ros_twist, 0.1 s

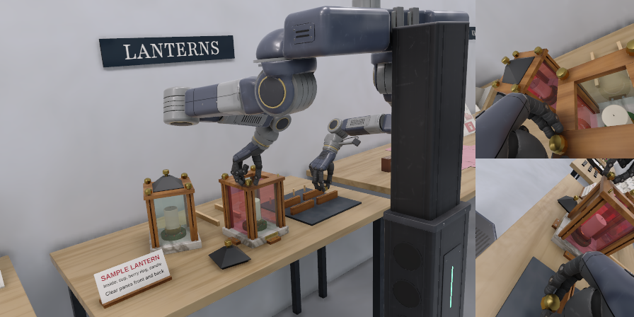R 438 -324 110, 0 0 -100, 0 100 0, 17, tips 15 30 125, 24 62 125, 6 63 125, -10 41 57, -22 41 52. L 439 42 226, 0 0 -100, -90 -43 0, 30, tips 15 -24 125, 23 -69 125, 6 -69 126, -10 -40 66, -21 -39 59. Base. Camera -504 792 591, 78 -59 -23, -62 -78 -8

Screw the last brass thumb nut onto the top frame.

right_twist: {linear: {x: 0.003, y: 0.179, z: 0.124}, angular: {x: -0.02, y: 0.00, z: 0.74}}
right_gripper: {position: 0.002}
right_thumb: {thumb_x: 0.000, thumb_y: 0.000, thumb_z: 0.000}
right_index: {index_x: 0.000, index_y: 0.000, index_z: 0.000}
right_middle: {middle_x: 0.000, middle_y: 0.000, middle_z: 0.000}
right_ring: {ring_x: 0.000, ring_y: 0.000, ring_z: 0.000}
right_little: {little_x: -0.004, little_y: 0.010, little_z: -0.011}
left_twist: {linear: {x: 0.000, y: 0.000, z: 0.000}, angular: {x: 0.00, y: 0.00, z: 0.00}}
left_gripper: {position: 0.030}
left_thumb: {thumb_x: 0.000, thumb_y: 0.000, thumb_z: 0.000}
left_index: {index_x: 0.000, index_y: 0.000, index_z: 0.000}
left_middle: {middle_x: 0.000, middle_y: 0.000, middle_z: 0.000}
left_ring: {ring_x: 0.000, ring_y: 0.000, ring_z: 0.000}
left_little: {little_x: 0.000, little_y: 0.000, little_z: 0.000}
cmd_vel: {linear: {x: 0.000, y: 0.000}, angular: {z: 0.00}}
